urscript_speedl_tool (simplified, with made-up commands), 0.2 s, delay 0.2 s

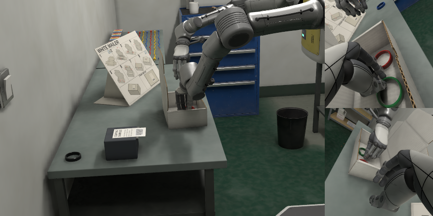R 62 590 1957, -4 99 -16, -25 -16 -95, 28, tips 15 29 134, 25 73 135, 7 73 135, -12 73 131. L 63 679 1734, -1 100 4, 27 4 -96, 0, tips 17 -43 134, 25 -61 135, 7 -55 135, -12 -54 132. Base. Camera 1580, -2 35 94, 100 6 0

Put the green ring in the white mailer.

right: speedl(in_tool([-0.031, -0.211, 0.005, 0.08, -0.03, 0.00]), a=5)
right: rq_move(187)
right: set_thumb([0.000, 0.000, 0.000])
right: set_index([0.000, 0.000, 0.000])
right: set_middle([0.000, 0.000, 0.000])
right: set_ring([0.000, 0.000, 0.000])
left: speedl(in_tool([0.002, -0.001, -0.012, 0.00, 0.00, 0.00]), a=5)
left: rq_move(248)
left: set_thumb([-0.001, 0.012, 0.001])
left: set_index([0.000, -0.011, 0.001])
left: set_middle([0.000, -0.013, 0.002])
left: set_ring([0.000, -0.013, 0.000])
set_base([0.000, 0.000, 0.00])
